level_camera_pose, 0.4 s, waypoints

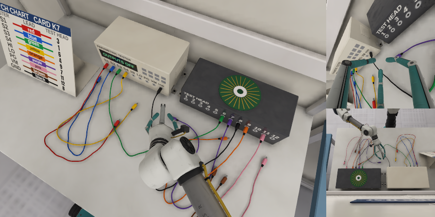R -2 640 305, 4 59 81, -4 81 -59, 37, tips 0 -24 199, 22 13 200, -22 13 200. Base. Camera 724, 0 89 45, 100 0 0
R499660326504559581496581441037t500500500i500500500m500500500 B500500500

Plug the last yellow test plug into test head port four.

R470660326536567564467574441036t500500501i499499500m501500500
